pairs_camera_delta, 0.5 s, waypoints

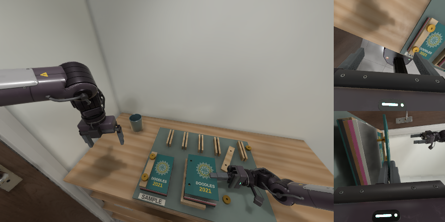R 200 287 530, -100 0 10, -6 -81 -58, 3. L -244 128 489, 0 80 60, 99 -6 9, 110. Base. Camera 659, 0 -80 -60

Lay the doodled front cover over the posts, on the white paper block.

R: position x=+0 y=+6 z=+4 rotation rx=+0.1 ry=+0.0 rz=+0.1 grip=-3 | L: position x=+0 y=+0 z=+0 | base forward=+0 left=+0 turn_left=+0.0
